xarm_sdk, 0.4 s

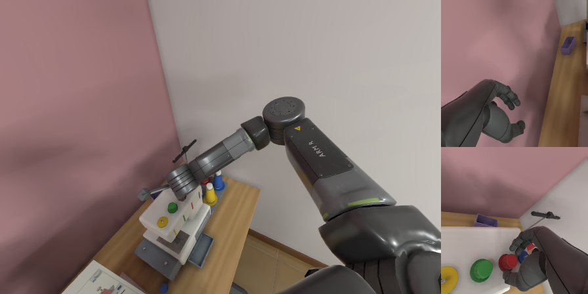R 431 11 274, 0 0 -100, 100 9 0, 37, tips 15 21 124, 23 73 125, 6 73 125, -10 40 66, -21 39 60. L 251 501 382, 0 0 -100, -100 0 0, 28, tips 16 -25 124, 24 -68 125, 7 -68 125, -10 -40 66, -21 -39 59. Base. Camera 70 -26 781, 72 -26 -64, -33 -94 0
right.set_servo_cartesian([430.6, 11.3, 274.2, 179.8, -0.1, 94.9])
right.set_gripper_position(329)
right.move_thumb(15.1, 20.7, 124.4)
right.move_index(23.3, 72.8, 125.1)
right.move_middle(6.2, 72.9, 125.4)
right.move_ring(-9.8, 40.3, 65.7)
right.move_little(-21.4, 39.3, 59.7)
left.set_servo_cartesian([250.8, 500.6, 381.6, -179.8, -0.1, -89.8])
left.set_gripper_position(246)
left.move_thumb(15.5, -25.2, 124.0)
left.move_index(24.0, -67.7, 125.1)
left.move_middle(6.7, -68.1, 125.2)
left.move_ring(-9.7, -40.3, 66.1)
left.move_little(-21.1, -39.2, 59.4)
base.move(0.0, 0.0, 0.0)

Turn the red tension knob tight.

right.set_servo_cartesian([431.4, 11.2, 271.8, 179.9, 0.1, 94.6])
right.set_gripper_position(196)
right.move_thumb(15.1, 28.4, 124.4)
right.move_index(23.3, 66.1, 125.1)
right.move_middle(6.2, 65.7, 125.4)
right.move_little(-20.8, 39.5, 59.0)
left.set_servo_cartesian([250.9, 500.9, 381.6, -179.8, -0.1, -89.8])
left.move_thumb(15.7, -25.0, 124.1)
left.move_index(23.9, -67.2, 125.0)
left.move_middle(6.7, -67.6, 124.7)
left.move_ring(-9.8, -40.5, 65.5)
left.move_little(-20.8, -39.2, 59.4)
base.move(-0.1, -0.1, 0.0)
